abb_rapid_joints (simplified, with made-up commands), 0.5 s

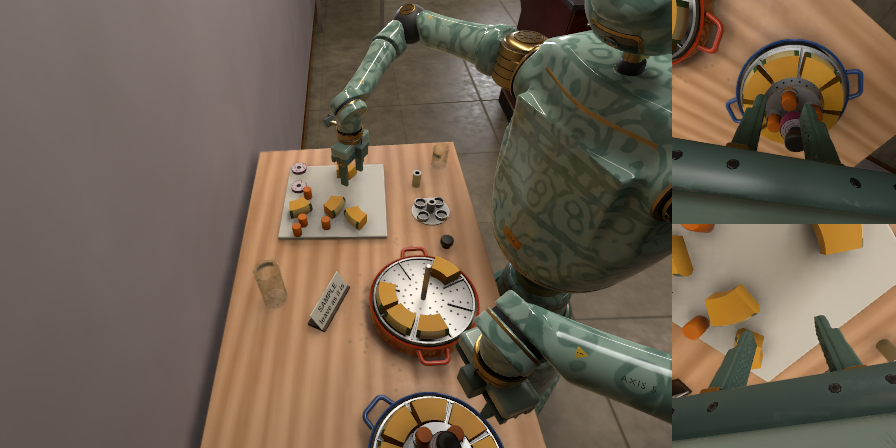R joints 97 71 -113 111 -120 84 69, 401 -368 110, 0 1 -100, -80 -61 0, 62. L joints 119 60 -117 114 128 -96 80, 421 301 227, 0 0 -100, -3 100 0, 36. Torso joints 398. Base. Camera 648 454 867, -15 -65 -75, -95 30 -7
T_ROB_R: MoveAbsJ [97.4,70.7,-112.5,110.9,-120.1,84.2,69.3], v10, fine, tool0;
T_ROB_R: g_MoveTo 61.8;
T_ROB_L: MoveAbsJ [118.7,60.4,-116.9,113.5,128.0,-96.1,80.3], v10, fine, tool0;
T_ROB_L: g_MoveTo 35.6;
Set_torso [398.1];
Set_base [0.0,0.0,0.0];

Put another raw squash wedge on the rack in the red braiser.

T_ROB_R: MoveAbsJ [96.2,79.8,-113.7,100.9,-116.8,81.0,36.7], v300, fine, tool0;
T_ROB_L: MoveAbsJ [118.6,60.4,-116.9,113.5,128.0,-96.1,80.2], v10, fine, tool0;
Set_base [0.1,-0.1,0.0];
